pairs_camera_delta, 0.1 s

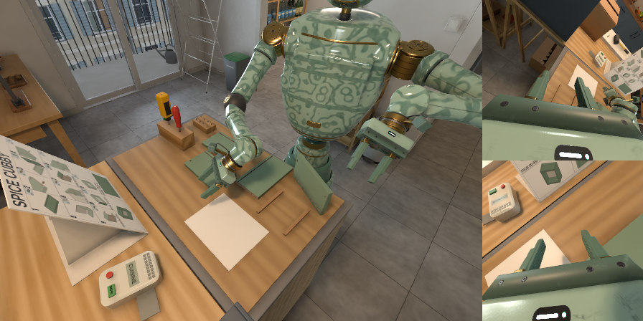R -129 89 793, -73 61 31, -25 -66 71, 70. L 298 28 570, -55 84 0, -83 -55 10, 50. Base. Camera 704, -1 -73 -68

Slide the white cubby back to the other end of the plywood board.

R: position x=+0 y=+0 z=+0 | L: position x=+0 y=+0 z=+0 | base forward=+2 left=+42 turn_left=+3.7
